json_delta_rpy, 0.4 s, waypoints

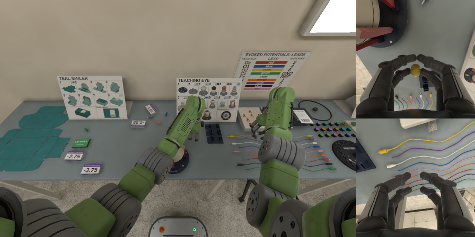R 541 -446 126, -15 3 -99, -20 -98 0, 18, tips 19 -17 147, 18 17 147, -18 17 146, -18 -17 146. L 557 -93 88, -1 -6 -100, 99 -15 0, 0, tips 18 10 143, 18 -6 142, -18 -17 146, -18 17 146. Base. Head 0 50. Camera 112 -3 783, 64 0 -77, 0 -100 0

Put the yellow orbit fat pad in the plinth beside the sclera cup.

{"right": {"position": {"x": 0.3, "y": 0.3, "z": 0.1}, "rotation": {"roll": 0.0, "pitch": 0.0, "yaw": 0.8}, "index": {"index_x": 0.0, "index_y": -0.1, "index_z": 0.0}, "middle": {"middle_x": 0.0, "middle_y": 0.3, "middle_z": 0.0}, "ring": {"ring_x": 0.0, "ring_y": 0.2, "ring_z": 0.2}}, "left": {"position": {"x": -46.7, "y": -25.7, "z": 1.1}, "rotation": {"roll": 0.1, "pitch": 0.2, "yaw": 37.2}, "thumb": {"thumb_x": 0.0, "thumb_y": -0.7, "thumb_z": -0.1}, "index": {"index_x": 0.0, "index_y": 0.3, "index_z": -0.2}, "middle": {"middle_x": 0.0, "middle_y": 11.8, "middle_z": -3.8}, "ring": {"ring_x": 0.0, "ring_y": -11.8, "ring_z": -3.7}}, "base": {"forward": 0.4, "left": 0.0, "turn_left": 0.0}, "head": {"pan": -0.1, "tilt": 0.0}}
